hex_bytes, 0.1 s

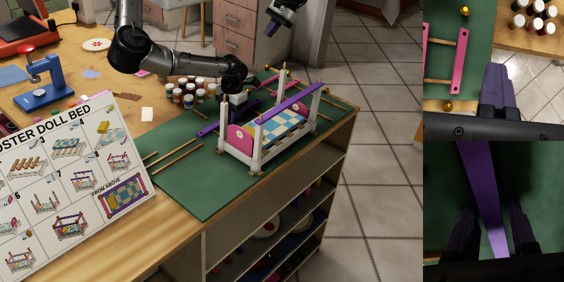R 69 790 1119, -1 100 0, 70 0 -71, 35. L 210 616 1389, -54 79 -28, -67 -21 71, 0. Base. Camera 817, 0 63 78, 100 -1 0

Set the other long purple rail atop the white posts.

7FE7FF8047EE8147FFFFF800800800800800800FFC800800800
